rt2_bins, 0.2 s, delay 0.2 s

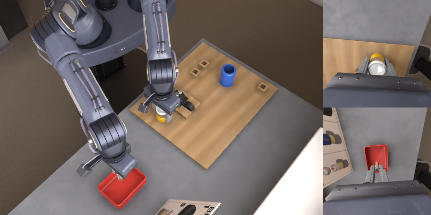R 617 -408 864, 0 0 -100, -99 -15 0, 13. L 511 -164 780, 0 0 -100, -99 -15 0, 42. Base. Camera 1027 -575 1844, -42 34 -84, 64 77 -2

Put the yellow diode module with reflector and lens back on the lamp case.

0 128 128 128 128 128 128 236 128 129 155 128 128 128 176 128 128 128
